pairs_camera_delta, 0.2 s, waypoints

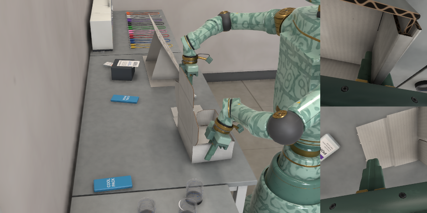R 131 -84 1587, 1 90 43, 17 42 -89, 0. L 175 183 1311, -36 83 42, 19 51 -84, 9. Base. Camera 856, 1 -86 -51

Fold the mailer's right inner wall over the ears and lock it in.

R: position x=+0 y=+1 z=+4 rotation rx=-0.5 ry=+0.0 rz=+0.0 | L: position x=+0 y=+1 z=+0 rotation rx=-0.1 ry=+0.0 rz=-0.1 grip=-9 | base forward=+0 left=+0 turn_left=+0.0
